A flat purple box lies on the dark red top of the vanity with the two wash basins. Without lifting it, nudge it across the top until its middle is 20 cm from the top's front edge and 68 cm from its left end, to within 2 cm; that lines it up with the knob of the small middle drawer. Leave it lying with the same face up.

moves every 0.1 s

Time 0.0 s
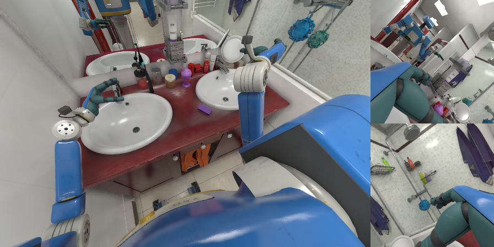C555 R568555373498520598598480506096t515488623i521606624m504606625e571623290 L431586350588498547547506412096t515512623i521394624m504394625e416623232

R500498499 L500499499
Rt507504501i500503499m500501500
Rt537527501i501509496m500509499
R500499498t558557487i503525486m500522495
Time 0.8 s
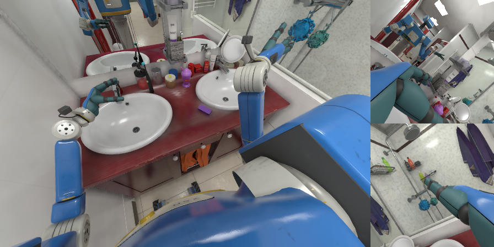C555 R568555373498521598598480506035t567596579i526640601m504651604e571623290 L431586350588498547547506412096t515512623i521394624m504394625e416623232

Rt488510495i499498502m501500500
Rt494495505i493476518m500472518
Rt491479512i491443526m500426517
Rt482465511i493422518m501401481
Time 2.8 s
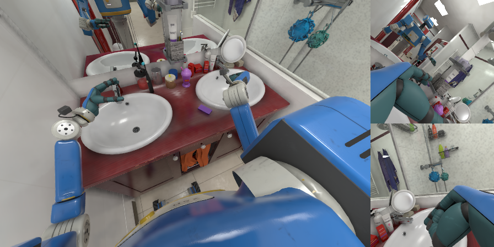C555 R555596383477553581590479539000t521544580i518548624m506544574e576626275 L431586350588498547547506412096t515512623i521394624m504394625e416623232

R487547511489491497500e505500494
R487549511489491497500e504499496
R487548511490492498500e503499498
R488549510490493498500e502499500
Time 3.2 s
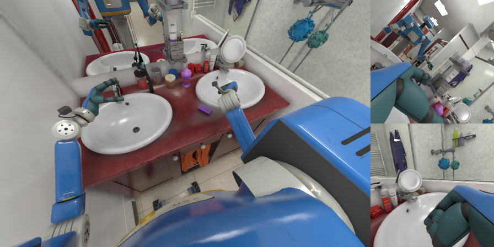C555 R549618388470566569584483552000t521544580i518548624m506544574e577626273 L431586350588498547547506412096t515512623i521394624m504394625e416623232

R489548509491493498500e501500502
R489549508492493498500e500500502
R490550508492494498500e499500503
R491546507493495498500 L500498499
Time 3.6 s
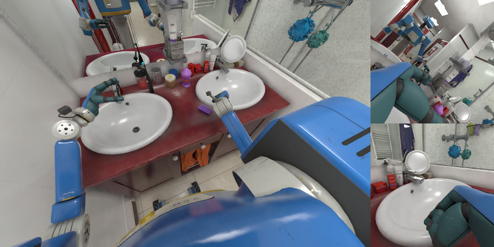C555 R545639391467574558578487561000t521544580i518548624m506544574e577626274 L431586350588498547547506412096t515512623i521394624m504394625e416623232

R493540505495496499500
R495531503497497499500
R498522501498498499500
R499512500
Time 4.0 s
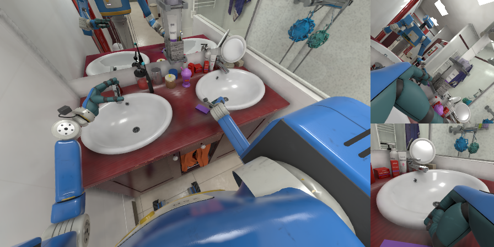C555 R543651393466577553575489565000t521544580i518548624m506544574e575626274 L431586350588498547547506412096t515512623i521394624m504394625e416623231

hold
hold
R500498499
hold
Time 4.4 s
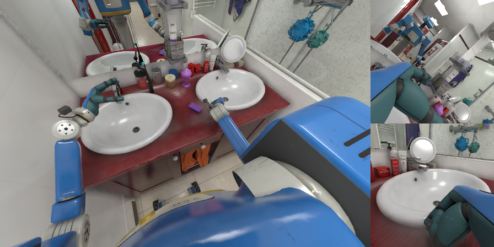C555 R543652393466577553575489565000t521544580i518548624m506544574e575626274 L431586350588498547547506412096t515512623i521394624m504394625e416623232

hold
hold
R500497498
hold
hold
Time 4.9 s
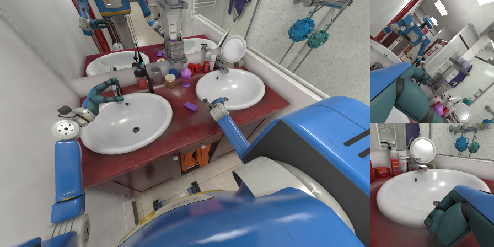C555 R543652393466577553575489565000t521544580i518548624m506544574e575626274 L431586350588498547547506412096t515512623i521394624m504394625e416623232

hold
R495493502500496501500
R489488506500491501500
R480486511500486501500e513490519
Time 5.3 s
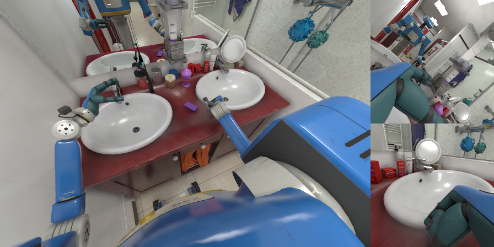C555 R540649394461577550570489571000t521544580i518548624m506544574e577625276 L431586350588498547547506412096t515512623i521394624m504394625e416623232

R474489514501484501500e513488524
R470493517501483501500
R468496517501482501500
R468498517500481501500
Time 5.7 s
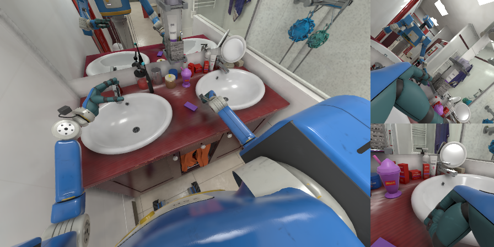C555 R527647401449576540551489586000t521544580i518548624m506544574e581621286 L431586350588498547547506412096t515512623i521394624m504394625e416623231

R469500517500482501500
R469503517501482501500
R471506515501483501500
R479508511501486501500
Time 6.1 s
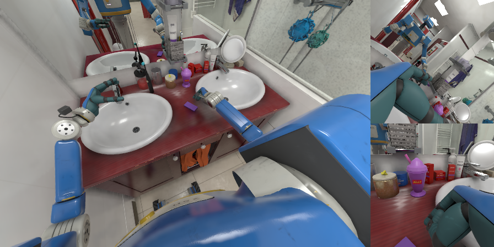C555 R514650407440575526528489595000t521544580i518548624m506544574e581614298 L431586350588498547547506412096t515512623i521394624m504394625e416623231

R488508507500491501500
R495505502500495500500
hold
hold
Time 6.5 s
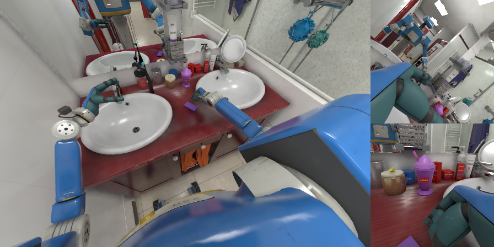C555 R512652408438575523522489597000t521544580i518548624m506544574e581611303 L431586350588498547547506412096t515512623i521394624m504394625e416623231

hold
R500499499
R499501498
R497506496
R495508492500499500500
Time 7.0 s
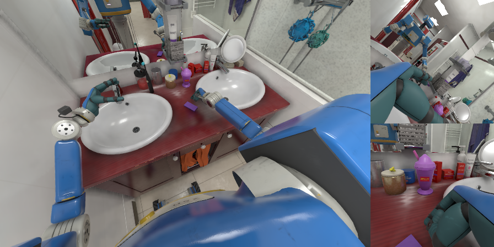C555 R512653408438575523522489597000t521544580i518548624m506544574e581612302 L431586350588498547547506412096t515512623i521394624m504394625e416623231

R492508487500498500500
R490505484500497499500
R489502484500497499500
R488499484500497499500
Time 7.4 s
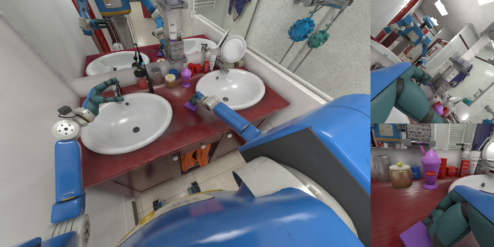C555 R508656403438576520519489598000t521544580i518548624m506544574e580614300 L431586350588498547547506412096t515512623i521394624m504394625e416623231

R487498483500497500500
R487498480500497500500
R490498478500497499500
R493498477500497499500e507502490
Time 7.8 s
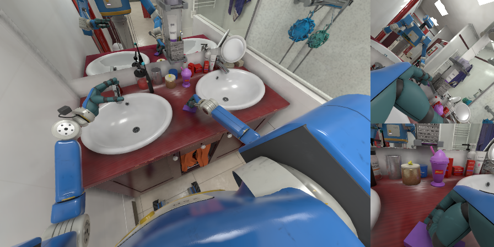C555 R503656395438576518514489598000t521544580i518548624m506544574e581616296 L431586350588498547547506412096t515512623i521394624m504394625e416623231

R496498476500497499500
R499499479
R501499482
R500495489500499500500
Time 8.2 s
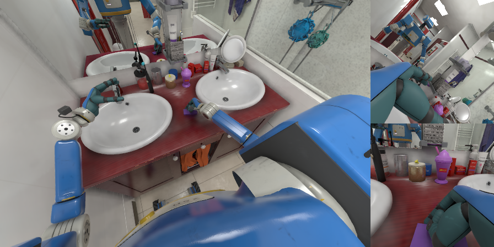C555 R502656387438577516512489599000t521544580i518548624m506544574e584617291 L431586350588498547547506412096t515512623i521394624m504394625e416623231

R496489498
R490481504
R482473503
R475469499
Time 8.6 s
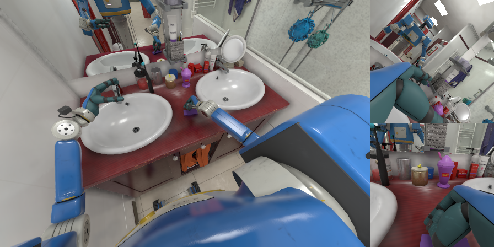C555 R499650387438577516511489599000t521544580i518548624m506544574e582617293 L431586350588498547547506412096t515512623i521394624m504394625e416623231

R469468495
R468472492
R468477491e480503510
R473484492e483502508
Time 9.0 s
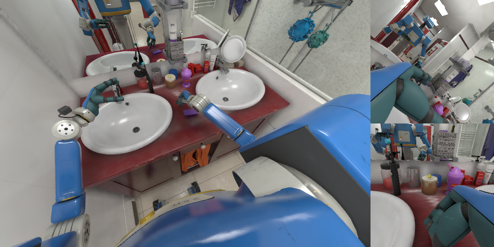C555 R486639385438577516511489599000t521544580i518548624m506544574e575618296 L431586350588498547547506412096t515512623i521394624m504394625e416623231

R480488494
R488492495
R495496497
hold
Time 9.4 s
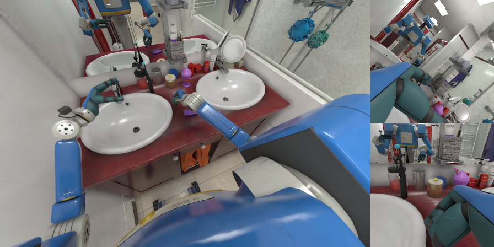C555 R480636383438577516511489599000t521544580i518548624m506544574e571619298 L431586350588498547547506412096t515512623i521394624m504394625e416623231

hold
hold
hold
hold
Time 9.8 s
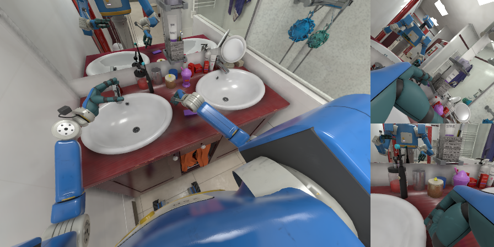C555 R480636383438577516511489599000t521544580i518548624m506544574e571619298 L431586350588498547547506412096t515512623i521394624m504394625e416623231

R501499499
hold
hold
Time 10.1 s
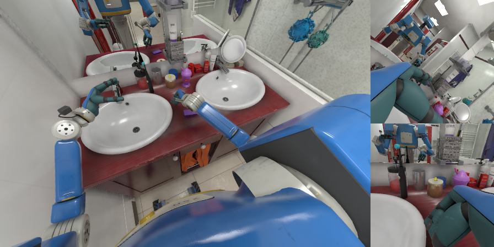C555 R481636383438577516511489599000t521544580i518548624m506544574e571619298 L431586350588498547547506412096t515512623i521394624m504394625e416623231

hold
hold
hold
hold
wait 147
done
